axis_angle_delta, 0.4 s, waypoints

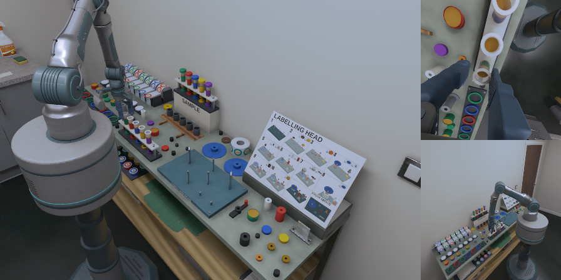R 389 289 989, 0 0 -100, -100 5 0, 42. Base. Camera -286 -1028 1902, 57 56 -60, 71 -70 2

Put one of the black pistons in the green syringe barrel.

position: -0.3 0.6 6.4; rotation: 0.08 0.01 -1.00 0.5
base: 0.0 0.0 0.0
